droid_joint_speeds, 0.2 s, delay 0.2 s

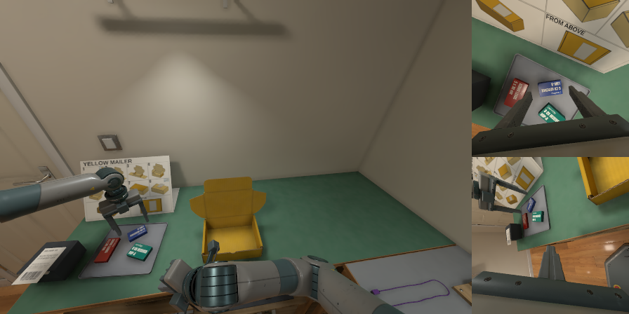R joints 40 6 -78 133 -156 86 -57, 349 206 121, 25 67 -69, -25 -65 -72, 0. L joints 84 61 -100 95 -94 75 -108, 592 440 69, -1 0 -100, 61 -79 0, 96. Torso joints 796. Base. Camera 145 1 685, 86 -2 -52, -2 -100 0

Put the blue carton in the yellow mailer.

[0.00, 0.00, 0.00, 0.01, 0.00, 0.01, 0.00, 1.00, -0.07, -0.02, 0.00, -0.04, -0.03, -0.05, 0.00, 0.25, 0.000, 0.000, 0.000, 0.00]
